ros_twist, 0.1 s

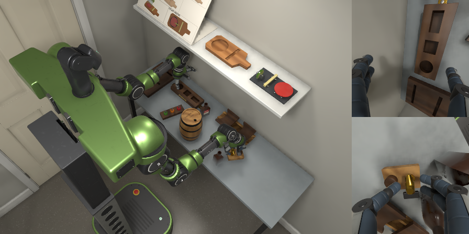R 600 -291 77, 0 1 -100, -80 60 0, 34, tips 0 -26 145, 12 25 146, -12 25 146. L 727 220 163, 48 0 -88, -88 0 -48, 126, tips 0 75 145, 12 -74 147, -12 -74 147. Base. Camera -165 -621 1617, 38 39 -84, 72 -69 0

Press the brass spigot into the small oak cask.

right_twist: {linear: {x: -0.002, y: 0.000, z: -0.003}, angular: {x: 0.00, y: 0.00, z: 0.00}}
right_gripper: {position: 0.034}
right_thumb: {thumb_x: 0.000, thumb_y: 0.000, thumb_z: 0.000}
right_index: {index_x: 0.000, index_y: 0.000, index_z: 0.000}
right_middle: {middle_x: 0.000, middle_y: 0.000, middle_z: 0.000}
left_twist: {linear: {x: 0.000, y: 0.000, z: 0.000}, angular: {x: 0.00, y: 0.00, z: 0.00}}
left_gripper: {position: 0.126}
left_thumb: {thumb_x: 0.000, thumb_y: 0.000, thumb_z: 0.000}
left_index: {index_x: 0.000, index_y: 0.000, index_z: 0.000}
left_middle: {middle_x: 0.000, middle_y: 0.000, middle_z: 0.000}
cmd_vel: {linear: {x: 0.000, y: 0.000}, angular: {z: 0.00}}
